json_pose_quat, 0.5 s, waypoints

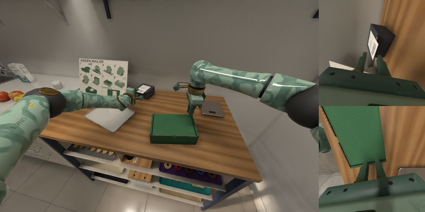R 574 -64 136, 0 1 -100, 99 15 0, 20. L 763 293 100, 96 -2 -27, -26 9 -96, 31. Base. Head 11 39. Camera 152 16 502, 76 14 -63, 18 -98 0
{"right": {"position": [0.574, -0.064, 0.136], "rotation": [0.006, -0.651, -0.759, -0.005], "gripper": 0.020}, "left": {"position": [0.763, 0.293, 0.100], "rotation": [0.441, -0.532, 0.592, -0.415], "gripper": 0.031}, "base": [0.000, 0.000, 0.000], "head": [0.183, 0.680]}

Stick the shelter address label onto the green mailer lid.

{"left": {"position": [0.806, 0.293, 0.080], "rotation": [0.453, -0.521, 0.574, -0.440], "gripper": 0.024}, "head": [0.180, 0.680]}
